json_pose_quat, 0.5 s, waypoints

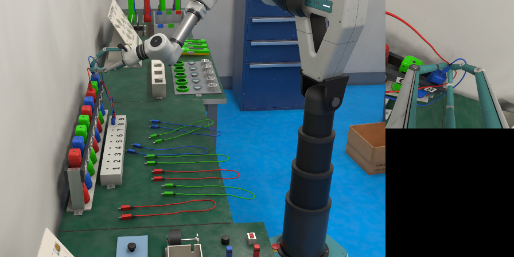R 561 -678 206, 75 -57 -34, -54 -82 18, 5, tips 0 -14 199, 4 5 198, -5 5 197. Base. Camera 1041 1111 863, -41 -79 -45, -89 46 0
{"arm": {"position": [0.561, -0.678, 0.206], "rotation": [0.237, 0.798, -0.186, 0.522], "gripper": 0.005, "thumb": [0.000, -0.014, 0.199], "index": [0.004, 0.005, 0.198], "middle": [-0.005, 0.005, 0.197]}, "base": [0.000, 0.000, 0.000]}

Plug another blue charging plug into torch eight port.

{"arm": {"position": [0.552, -0.672, 0.202], "rotation": [0.224, 0.821, -0.191, 0.488], "gripper": 0.025, "thumb": [0.000, 0.010, 0.189], "index": [-0.021, -0.012, 0.183], "middle": [0.019, -0.011, 0.184]}}
